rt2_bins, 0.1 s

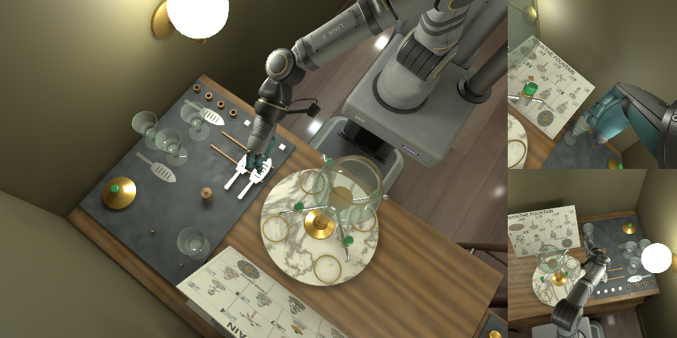R 509 -144 307, 34 20 -92, 93 6 36, 0, tips 17 37 67, 14 40 105, 5 36 63. Base. Camera 729 10 1044, -27 -21 -94, -60 80 0

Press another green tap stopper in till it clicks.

0 128 128 128 128 128 128 255 128 128 128 128 128 128 128 128 128 119 135 128
